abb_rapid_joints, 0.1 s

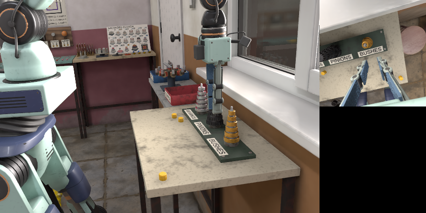R joints 0 36 -3 102 3 41 -14, 528 -20 947, 0 0 -100, 16 -99 0, 30. Torso joints 420. Base. Camera 386 -831 1206, -1 95 -30, 100 -1 -6
MoveAbsJ [-0.3,36.0,-3.5,102.5,3.0,41.3,-13.8], vmax, fine, tool0;
g_MoveTo 29.7;
Set_torso [419.6];
Set_base [0.0,0.0,0.0];

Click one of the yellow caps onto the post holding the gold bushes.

MoveAbsJ [3.5,34.1,-3.3,110.3,3.1,35.4,-17.8], vmax, fine, tool0;
g_MoveTo 35.7;
Set_base [-0.2,-0.2,0.0];
